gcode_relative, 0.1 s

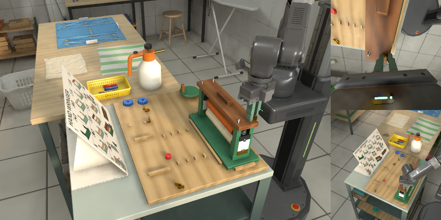R 396 296 206, 0 0 -100, -96 -29 0, 13. Base. Camera 873 911 741, -24 -79 -57, -95 30 -2

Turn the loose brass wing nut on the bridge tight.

G91 G1 X0.0 Y0.0 Z0.0 A0.0 B0.0 C-9.2 S0.0
